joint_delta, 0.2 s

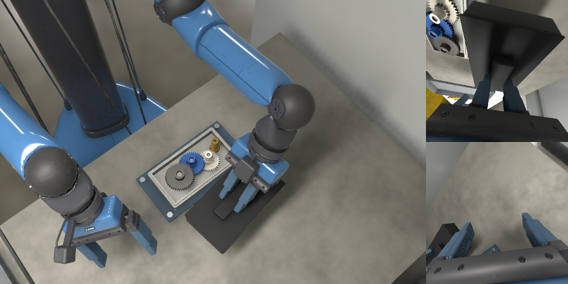R joints -22 5 101 0 -73 -139, 548 -27 123, 50 21 -84, -23 -91 -36, 94. L joints 13 10 95 34 -96 -74, 537 194 130, 23 -52 -82, 92 39 1, 27. Torso joints 814. Base. Camera 762 52 981, -37 16 -91, 40 92 0

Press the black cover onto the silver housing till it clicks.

L497434579508467488473 B500500500
